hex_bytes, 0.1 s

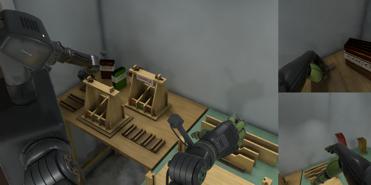R 181 581 608, 5 55 83, 92 -35 18, 96, tips 15 -12 123, 21 106 124, 4 106 125, -13 107 122, -28 104 102. L -316 994 1453, 14 97 21, 81 0 -58, 2, tips 15 -33 124, 16 -57 126, 6 -44 71, -10 -40 62, -21 -40 56. Base. Camera 1027, -2 60 80, 100 4 0

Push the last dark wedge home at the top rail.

800800800800800800000800800800800800800800800800800800800800800800800800800800800800FFF8008008008008008008008008008018007EE7F88017F1800800800
